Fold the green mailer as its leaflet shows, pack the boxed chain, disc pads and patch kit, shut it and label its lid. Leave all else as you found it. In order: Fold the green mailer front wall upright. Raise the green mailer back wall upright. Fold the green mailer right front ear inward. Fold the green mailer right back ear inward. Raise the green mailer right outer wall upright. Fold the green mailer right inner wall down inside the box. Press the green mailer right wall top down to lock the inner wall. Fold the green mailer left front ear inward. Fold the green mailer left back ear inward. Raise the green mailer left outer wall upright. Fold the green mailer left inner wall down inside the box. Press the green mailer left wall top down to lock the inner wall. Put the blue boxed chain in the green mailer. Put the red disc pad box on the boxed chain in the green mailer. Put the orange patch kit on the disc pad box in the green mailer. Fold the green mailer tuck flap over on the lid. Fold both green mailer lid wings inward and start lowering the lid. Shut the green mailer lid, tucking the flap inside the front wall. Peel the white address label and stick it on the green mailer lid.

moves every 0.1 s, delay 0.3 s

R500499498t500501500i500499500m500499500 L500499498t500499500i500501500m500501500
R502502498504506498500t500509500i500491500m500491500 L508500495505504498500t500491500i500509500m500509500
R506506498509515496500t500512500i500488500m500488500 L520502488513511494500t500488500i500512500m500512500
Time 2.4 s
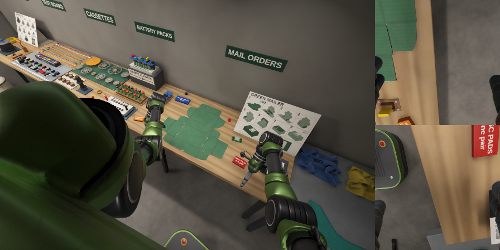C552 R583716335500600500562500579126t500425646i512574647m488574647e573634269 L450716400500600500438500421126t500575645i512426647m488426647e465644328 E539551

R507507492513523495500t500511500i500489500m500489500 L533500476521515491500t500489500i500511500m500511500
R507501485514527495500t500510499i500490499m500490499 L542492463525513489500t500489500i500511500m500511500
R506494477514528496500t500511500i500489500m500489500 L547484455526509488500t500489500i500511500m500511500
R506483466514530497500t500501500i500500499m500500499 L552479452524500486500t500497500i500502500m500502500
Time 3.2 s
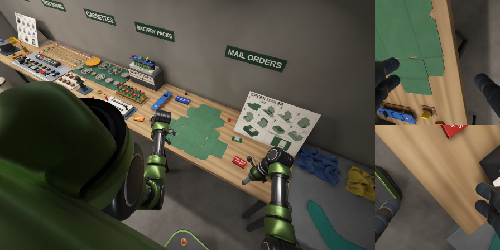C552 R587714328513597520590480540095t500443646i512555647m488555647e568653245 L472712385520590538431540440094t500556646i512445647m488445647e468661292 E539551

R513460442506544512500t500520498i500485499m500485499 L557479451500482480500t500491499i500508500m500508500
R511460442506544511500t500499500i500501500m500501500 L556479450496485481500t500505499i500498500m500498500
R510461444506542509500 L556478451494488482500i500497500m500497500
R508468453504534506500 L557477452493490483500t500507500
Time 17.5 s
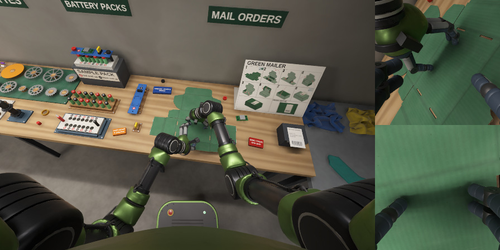C560 R517719372505599513597498476075t500453646i512545647m488545646e551654277 L507696343532554578540567437085t500551645i512450647m488450647e445660235 E500560

L512529484496516524500
Rt500498500m500501501 L510523492496512519500
hold
L501503500499502503500
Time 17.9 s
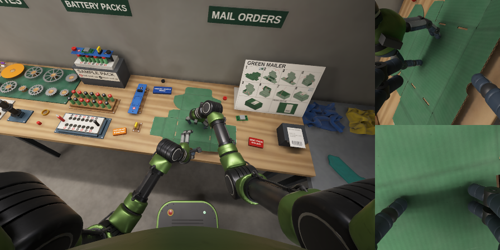C560 R517719372506599514597498476075t500453646i512545647m488545647e551654277 L509699333531561573522570432085t500551645i512450647m488450647e442659231 E500560

L500501500
hold
L500502501
R501515495 L499512503
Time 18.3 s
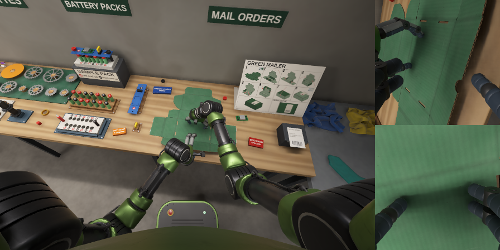C560 R517719372506599513597498476075t500453645i512545647m488545646e551654277 L510703332529566569508570429085t500551645i512450647m488450647e443660235 E500560

R501516495 L499522505499499500500
L499526504
Rt500497501 L500522504
L501512508
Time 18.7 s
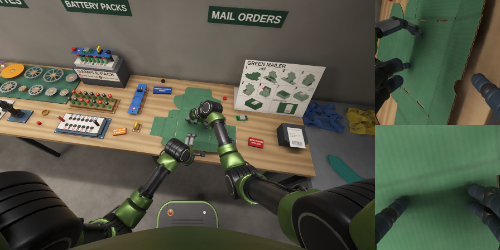C560 R517719372506599513597498476075t500454645i512545647m488546646e551654277 L510706332528567569508570429085t500551645i512450647m488450647e444660236 E500560

L502504514
L502502520t500504500
L502502521t500505501
Lt500506501
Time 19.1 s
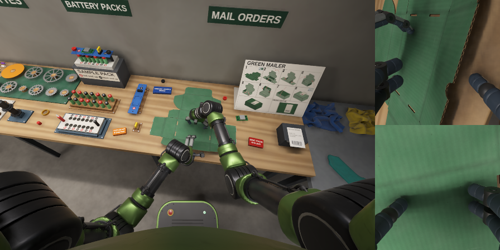C560 R517719372505599514597498476075t500454645i512545647m488546646e551654278 L510712334528567568508569428081t500548645i512450647m488450647e445660237 E500560

L501501506t500506500
Rm500500502 Lt500506500
L500501501
Lt500506500
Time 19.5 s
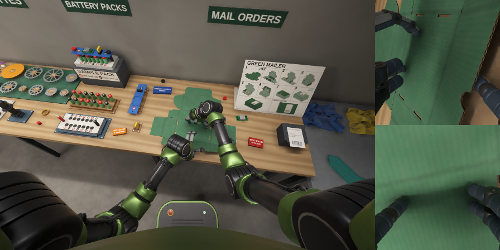C560 R517719372505599514597498476075t500454646i512545647m488546646e551654277 L511711339528567568508569428082t500549646i512450647m488450647e448660242 E500560

L500501501t500506499
L500500501t500506499
R502517495 Lt500506499
L500500500
L500500500
Rt500496501 L500500500
L500499501
Rm500500502
Rt500496500 L500499501t500501500
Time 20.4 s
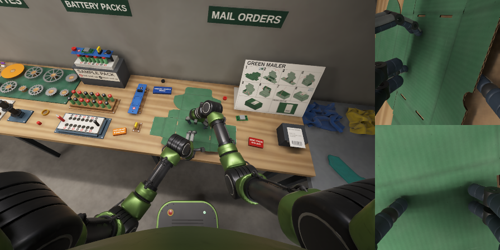C560 R517719372505599513597498476075t500454646i512545647m488546647e551654278 L511711340528567569508570429086t500553645i512450647m488450647e448660242 E500560

L500499502
R501517495 L500499502t500498500
Rt500497500 L500498502t500497500
L500498501t500497500
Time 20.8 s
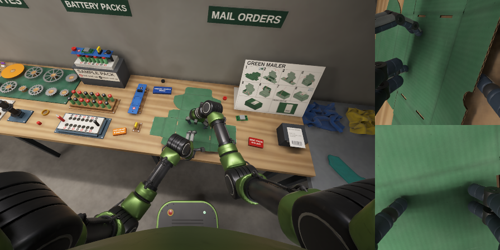C560 R517719372505599514597498476075t500453646i512545647m488545647e551654277 L511710340528567569508570429089t500555645i512450647m488450647e448660242 E500560

L500498501
L500498501
L500498501t500498501
L500498501
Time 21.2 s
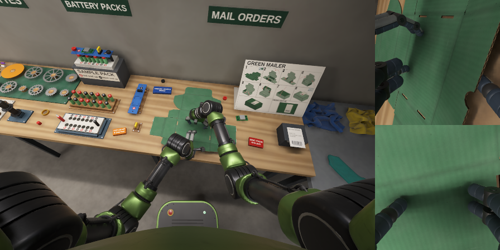C560 R517719372506599513597498476075t500453645i512545647m488545647e551654277 L511710340528567569508570429087t500553645i512450647m488450647e448660242 E500560

L500498501
Rm500500501 L500498502t500498500
Rt500497501 L500497502
L500496502
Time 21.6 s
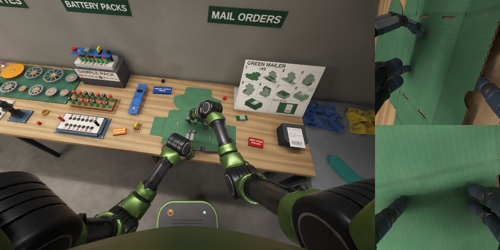C560 R517719372506599513597498476075t500453645i512545647m488545647e551654278 L511709340528567569508570429086t500552646i512450647m488450647e448660242 E500560

L500496502
L500496502
L500496503
L500495503
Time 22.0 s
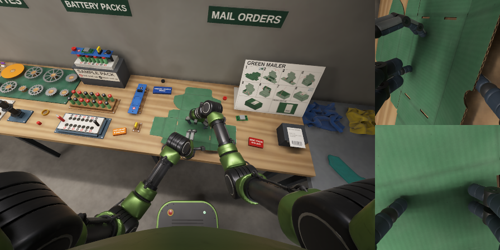C560 R517719372505599513597498476075t500453645i512545647m488546646e551654277 L511708340528567569508570429085t500551646i512450647m488450647e448660242 E500560

L500495502t500499499
Rm500500502 L500495502
L501496502
L501497502t500498500
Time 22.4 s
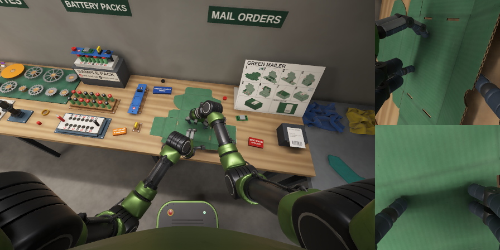C560 R517719372505599514597498476075t500453646i512545647m488546646e551654277 L511706340528567569508570429085t500552646i512450647m488450647e448660242 E500560

L500495503500500499500
L498492504501498497500
L496487507502494492500t500497501
L493484510503490486500
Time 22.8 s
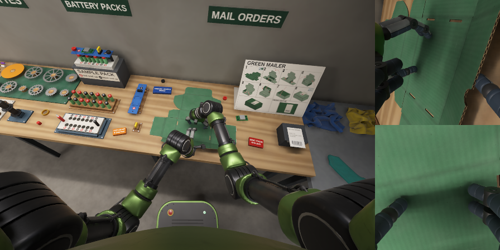C560 R517719372505599514597498476075t500453646i512545647m488546646e551654277 L511705341528567569508570429086t500553645i512450647m488450647e448660243 E500560

L491485514503488481500t500495501
L490489516503488480500
L493493513503491485500
Lt500493501
